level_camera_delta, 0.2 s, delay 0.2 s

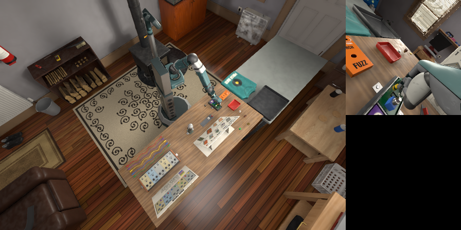R 381 1496 818, 8 100 -5, 80 -9 -59, 0, tips 21 44 80, 17 47 124, 6 43 74. Base. Camera 1551, -7 90 42, 100 7 0

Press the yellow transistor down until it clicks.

R499511501500500500500t501501500i500501500m500500501 B500500500
